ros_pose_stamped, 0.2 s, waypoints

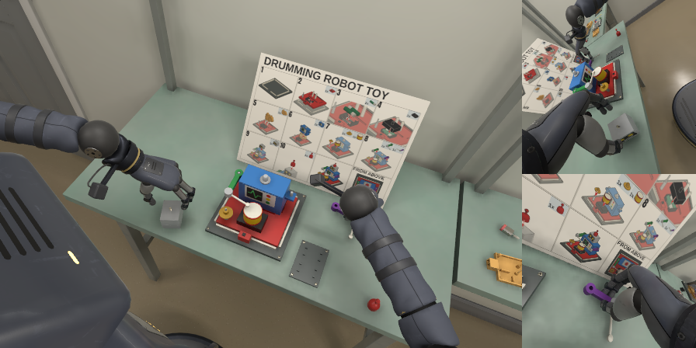R 593 -272 816, 0 1 -100, 98 -21 0, 8, tips 15 35 124, 23 57 126, 6 58 125, -10 40 61, -21 40 55. L 395 134 881, 0 1 -100, -39 92 1, 59, tips 15 -10 124, 24 -84 125, 6 -84 125, -10 -41 66, -21 -39 60. Base. Camera 65 -207 1591, 56 20 -80, 40 -92 5
right_pose: {position: {x: 0.5929, y: -0.2719, z: 0.8160}, orientation: {x: -0.778, y: -0.628, z: -0.003, w: 0.003}}
right_gripper: {position: 0.0076}
right_thumb: {thumb_x: 0.0149, thumb_y: 0.0351, thumb_z: 0.1240}
right_index: {index_x: 0.0234, index_y: 0.0575, index_z: 0.1256}
right_middle: {middle_x: 0.0062, middle_y: 0.0578, middle_z: 0.1252}
right_ring: {ring_x: -0.0098, ring_y: 0.0403, ring_z: 0.0614}
right_little: {little_x: -0.0208, little_y: 0.0400, little_z: 0.0555}
left_pose: {position: {x: 0.3946, y: 0.1341, z: 0.8808}, orientation: {x: -0.197, y: 0.980, z: 0.005, w: 0.003}}
left_gripper: {position: 0.0593}
left_thumb: {thumb_x: 0.0149, thumb_y: -0.0096, thumb_z: 0.1242}
left_index: {index_x: 0.0237, index_y: -0.0837, index_z: 0.1251}
left_middle: {middle_x: 0.0060, middle_y: -0.0840, middle_z: 0.1250}
left_ring: {ring_x: -0.0100, ring_y: -0.0406, ring_z: 0.0662}
left_little: {little_x: -0.0210, little_y: -0.0389, little_z: 0.0595}
base: {forward: 0.0000, left: 0.0000, turn_left: 0.000}

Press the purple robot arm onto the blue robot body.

right_pose: {position: {x: 0.5927, y: -0.2719, z: 0.8167}, orientation: {x: -0.777, y: -0.629, z: -0.003, w: 0.003}}
right_gripper: {position: 0.0000}
right_thumb: {thumb_x: 0.0173, thumb_y: 0.0551, thumb_z: 0.1158}
right_index: {index_x: 0.0214, index_y: 0.0471, index_z: 0.1216}
right_middle: {middle_x: 0.0055, middle_y: 0.0478, middle_z: 0.1203}
right_ring: {ring_x: -0.0099, ring_y: 0.0403, ring_z: 0.0597}
right_little: {little_x: -0.0205, little_y: 0.0398, little_z: 0.0547}
left_pose: {position: {x: 0.3946, y: 0.1341, z: 0.8815}, orientation: {x: -0.197, y: 0.980, z: 0.005, w: 0.003}}
left_gripper: {position: 0.0585}
left_thumb: {thumb_x: 0.0149, thumb_y: -0.0095, thumb_z: 0.1242}
left_index: {index_x: 0.0237, index_y: -0.0839, index_z: 0.1251}
left_middle: {middle_x: 0.0059, middle_y: -0.0841, middle_z: 0.1250}
left_ring: {ring_x: -0.0100, ring_y: -0.0406, ring_z: 0.0657}
left_little: {little_x: -0.0215, little_y: -0.0397, little_z: 0.0600}
